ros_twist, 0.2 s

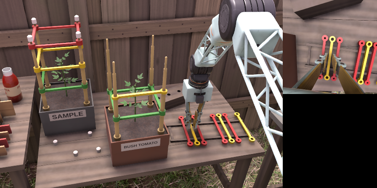R 390 -896 51, 0 0 -100, -90 -43 0, 21. Base. Camera 289 210 1000, 26 -77 -58, -95 -33 1

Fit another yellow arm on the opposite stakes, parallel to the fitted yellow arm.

twist: {linear: {x: 0.001, y: -0.004, z: -0.057}, angular: {x: -0.03, y: -0.01, z: 0.04}}
gripper: {position: 0.021}
cmd_vel: {linear: {x: 0.000, y: 0.000}, angular: {z: 0.00}}
